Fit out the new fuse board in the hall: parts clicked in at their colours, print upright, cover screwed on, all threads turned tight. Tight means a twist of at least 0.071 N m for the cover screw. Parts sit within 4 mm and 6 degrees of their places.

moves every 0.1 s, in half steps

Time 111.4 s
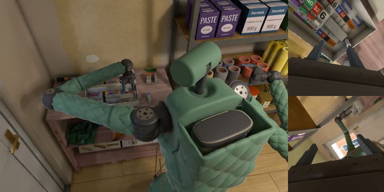C545 R649717516401495513490592463110e708769393 L466760528500600501581500559064e372698445

L561498491500602500500
L562494492500602500500
L561498491500602500500
L561498491500602500500e529496553
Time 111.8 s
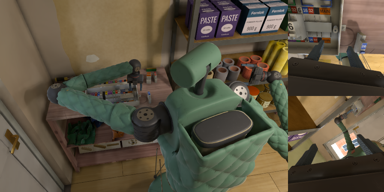C545 R649717516401495513490592463110e709770393 L480760527500600501599500487064e376698455

L561498493499602499500e531494554
L564498494500604500500e533494557
L561502491500602500500e533496554
L559496492500600500500
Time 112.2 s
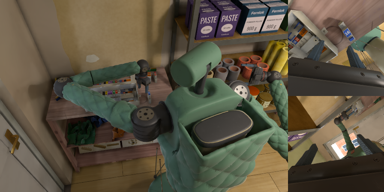C545 R649717516401495513490592463110e708769393 L493761526500600500565500424064e382696466

L555498491500594500500
L541498493500570500500
L526498495500544500500
L511496494500522500500
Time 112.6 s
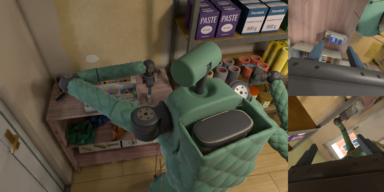C545 R649717516401495513490592463110e708769393 L502761525500600500518500402064e388696473

hold
hold
L499498499
hold
hold
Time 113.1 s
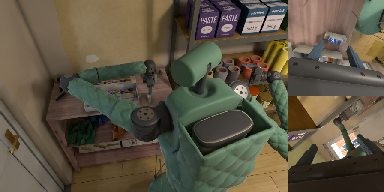C545 R649717516401495513490592463110e708769393 L502760525500600500514500401064e388696474

L501514499
L504530501
L503548500e508524509
L501554499500498500493
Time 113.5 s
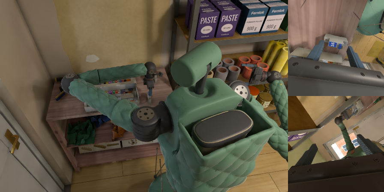C545 R649717516401495513490592463110e708769393 L503767525500600500514500401064e389699474

L500540497
L500518497501500499468
L500504497
hold
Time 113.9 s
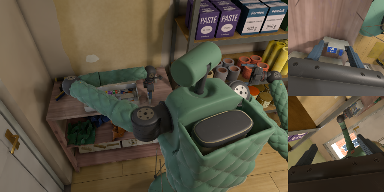C545 R649717516401495513490592463110e708769393 L503773525500600500515500401062e389702474

hold
hold
hold
L497494497
L497480497
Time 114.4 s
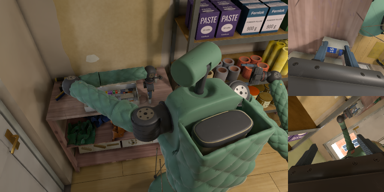C545 R649717516401495513490592463110e708769393 L503772525500600500515500401044e389702474

L499458499
L500424497
L496400499
Re503500506 L477404500e487444487
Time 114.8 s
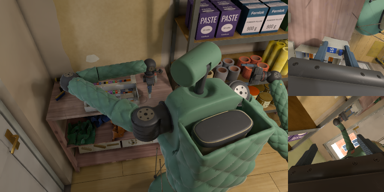C545 R649717516401495513490592463110e708769393 L503756525500600500515500401044e388695474

L453434501
L415466505
L384486510
L367498513e447500403
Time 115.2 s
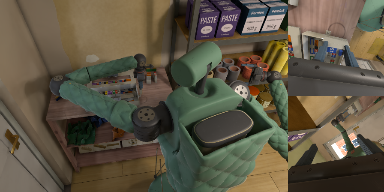C545 R649717516401495513490592463110e708769393 L484750527501600500515500401044e379690461

L364498513e453496406
L367498513e460498411
L380496512e470496423
L407498508500498503500
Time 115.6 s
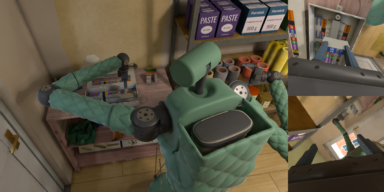C545 R649717516401495513490592463110e708769393 L457750530501600500515500401044e370689441

L439496504
L470498501
hold
hold
hold
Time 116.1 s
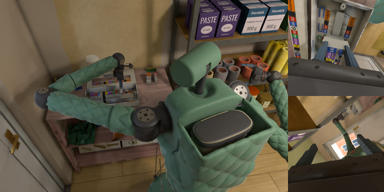C545 R649717516401495513490592463110e708769393 L452750531500600500516500401044e369689436

L501512496501500499500
L501530496
L500552497
L499562499
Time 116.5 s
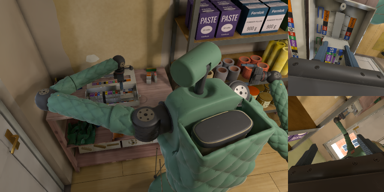C545 R649717516401495513490592463110e708769393 L452756530500600500516500401044e369692436

L499558499
L497546497
L497534497e500514500
L496526496e500508500
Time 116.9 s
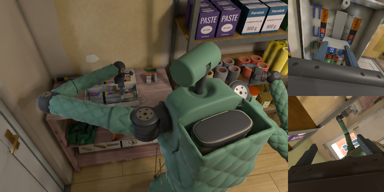C545 R649717516401495513490592463110e708769393 L451767531500600500516500401044e369697436

L499518496e503506506
L500518497e500508503
L500516497
L500516497
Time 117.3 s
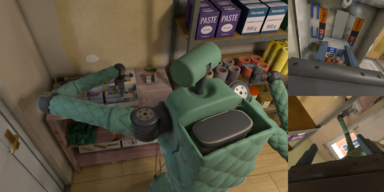C545 R649717516401495513490592463110e708769393 L451771531500600501516501401044e369698437

L500520497
L499524496
L499526496
hold
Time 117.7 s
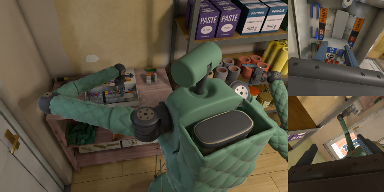C545 R649717516401495513490592463110e708769393 L451772531500600500516500401044e369698437

hold
L499512496
L499502496501500499511
L499500496
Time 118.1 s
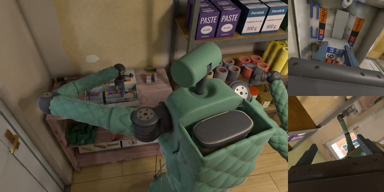C545 R649717516401495513490592463110e708769394 L451772531501600500516500401046e369698437

hold
L501494496
L501490496
L500474497
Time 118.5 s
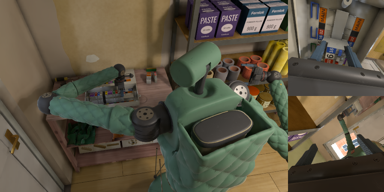C545 R649717516401495513490592463110e708769393 L451772530501600501516501401055e369698436

L500458500
L511444509
L528444520500502500509e512476538
L558462544e530482579
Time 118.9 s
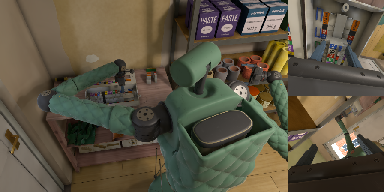C545 R649717516401495513490592463110e708769393 L453763532501600501515501401055e370694439

L584486569e546498609
L603498584e561508628
L611498590e572504634
Re504502504 L614498590500502500500e582506632
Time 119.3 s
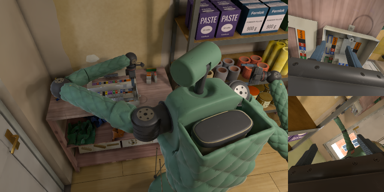C545 R649717516401495513490592463110e708770394 L474761549500600500515500401063e382694464

L612494589e585504621
L615494589e596504618
Re501500504 L609504586e599512610
L611498587e606508606
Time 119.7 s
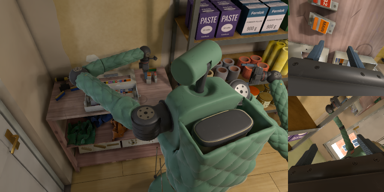C545 R649716516401495513490592463110e708768393 L498760569500600500514500401064e401694489

L602502582e600510590
L579494563501502499500
L549498539
L520496517
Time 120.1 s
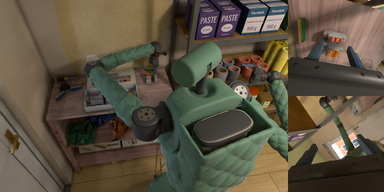C545 R649717517401495513490592463110e708770393 L515760582501600499513499401064e417696503

hold
hold
hold
L494514497501500501500
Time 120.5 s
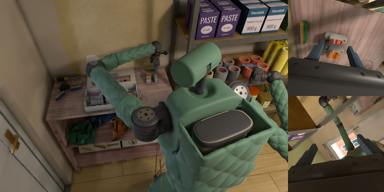C545 R649717516401495513490592463110e708770393 L516760583501600500513500401064e418696503

L490532496
L490550496
L496554496500500500493
L500542497e511520506
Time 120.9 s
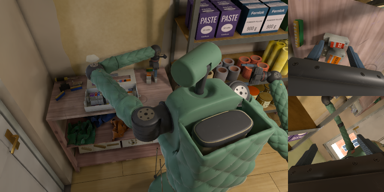C545 R649717516401495513490592463110e708770393 L515770583500600500513500401064e417701503

L500518497501500501468
hold
hold
hold
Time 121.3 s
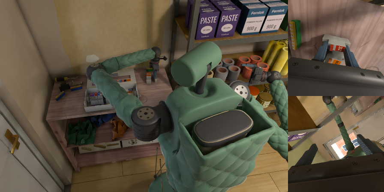C545 R649717516401495513490592463110e708769393 L515772583500600500513501401044e418701503

L499498499
L499482499
L499460499
L499422496
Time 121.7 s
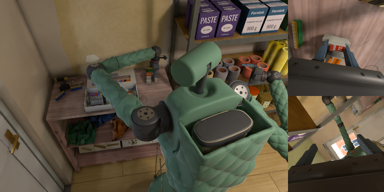C545 R649717516401495513490592463110e708769393 L515769583499600501513501401044e418700503

L497398494500498500500
L489406489500484500500e492454497
Re504498510 L479434479499466499500e482468487
L459464464499440499500e465486473
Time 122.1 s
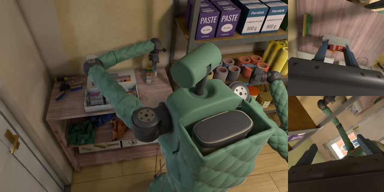C545 R649717516401495513490592463110e708770393 L513752581500600500525500403044e414691501

L445484453500420500500e451492461
L437502441500406500500e444506451
L436496440500400500500e443502447
L434496439500396500500
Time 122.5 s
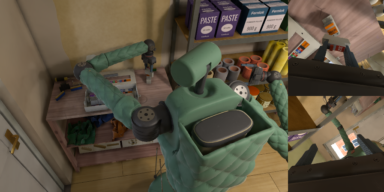C545 R649717516401495513490592463110e708769393 L500750570500600501578501437044e402690491

L434496439500396500500
L436498440499400499500e448506442
L434498441499400499500e450498440
L434496441500396500500
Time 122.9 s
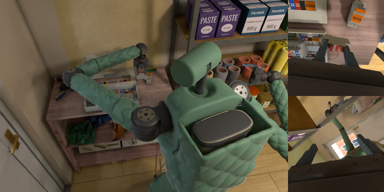C545 R649717516401495513490592463110e708769393 L487750558500600500600500507044e390690477

L436496440500398500500
L436496440500400500500
L434498439500396500500e455500429
L436498440500396500500e457496427
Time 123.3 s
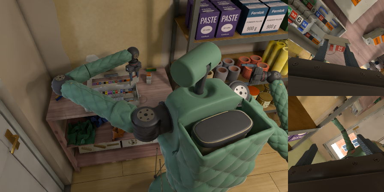C545 R649717516401495513490592463110e708770393 L473750546499600500569500573044e380691461

L436496440499398499500
L437498441499402499500
L441498449500412500500
L455498460500432500500e478498446
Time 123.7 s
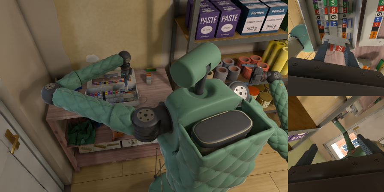C545 R649717516401495513490592463110e708770393 L460750534500600500505500600044e372691445

L472496474500456500500
L489496489499478501500
hold
L499496499500500500500
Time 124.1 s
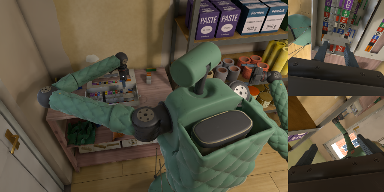C545 R649717516401495513490592463110e708769393 L457750531500600499484501599044e370691441

hold
L499500496
L499512496503500500500
L497530497503502500500
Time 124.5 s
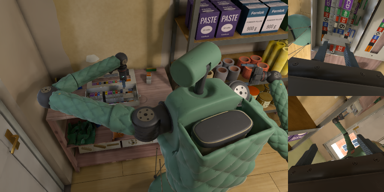C545 R649717516401495513490592463110e708769393 L456751531500600500484500599044e370691440

L499550499
L499564499
L497560497
L496546496e501520501
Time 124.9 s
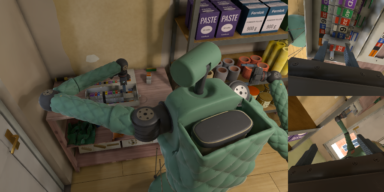C545 R649717516401495513490592463110e708769393 L456763531500600500485500599044e370697440

L496534496e500510500
L497524497
L497516497
L499520496
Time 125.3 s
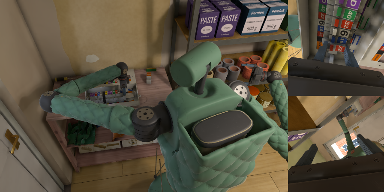C545 R649717516401495513490592463110e708769393 L456770531500600500485500599044e370699440

L500516497
L500520497
L500524497
L499528496
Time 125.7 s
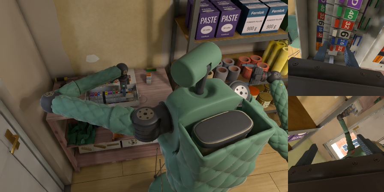C545 R649717516401495513490592463110e708769393 L456771531500600500485500599044e370700440

L499528496
hold
hold
L499514496
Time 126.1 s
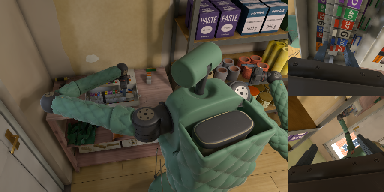C545 R649717516401495513490592463110e708769394 L456771531500600500485500599044e370701440

L499502496501500499511
L499500496
hold
hold
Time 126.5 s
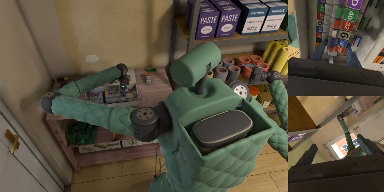C545 R649717516401495513490592463110e708769393 L455772531501600500485500599055e370701439

L501490496
L500476497
L497460497
L486446500500502500500e497470497
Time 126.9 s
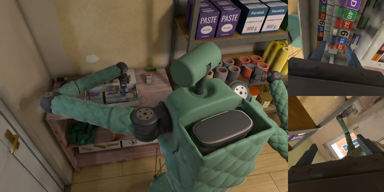C545 R649717516401495513490592463110e708769393 L455767531501600501485500599055e370699439

Re503498506 L467446504500508500509
L431464512500518500500
L398484519500528500500
L373500521500534500500
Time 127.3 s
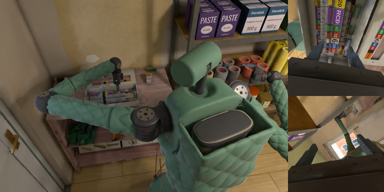C545 R649717516401495513490592463110e708769393 L442760534501600500497500600064e367694432

L361498524500536500500
L361500524501536501500
L360498526501538501500e493498470
L363498526501538501500e495494477
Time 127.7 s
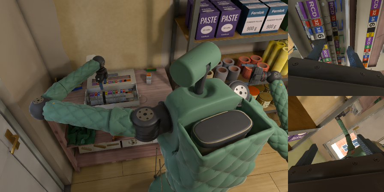C545 R649717516401495513490592463110e708769393 L414760539501600500524499597064e365694423

L360496526500538500500e497494489
L360498526500538500500e500500500
L363496526501538501500e501502507
L360498526501538501500e503502514
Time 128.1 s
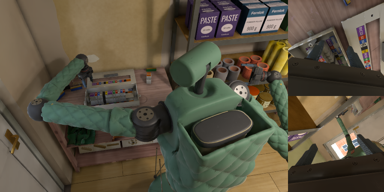C545 R649716516401495513490592463110e708769393 L384760545502600500550499587064e364693421

L363498526501538501500e504500521
Re503498506 L363496528501538501500
L364496527500538503500
L368494526500538503500
